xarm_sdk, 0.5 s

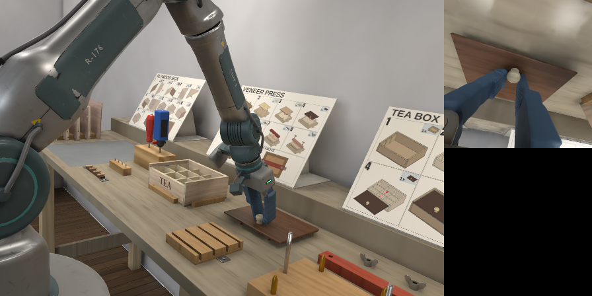R 516 -379 35, 28 -29 -92, 72 70 0, 22. Base. Camera -380 -326 398, 97 7 -22, 9 -99 9
arm.set_servo_cartesian([515.7, -379.4, 35.3, 179.9, 23.6, 134.2])
arm.set_gripper_position(203)
base.move(0.0, 0.0, 0.0)

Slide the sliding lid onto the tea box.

arm.set_servo_cartesian([515.4, -379.6, 73.3, 179.9, 24.7, 134.1])
arm.set_gripper_position(0)
base.move(0.1, 0.1, 0.0)
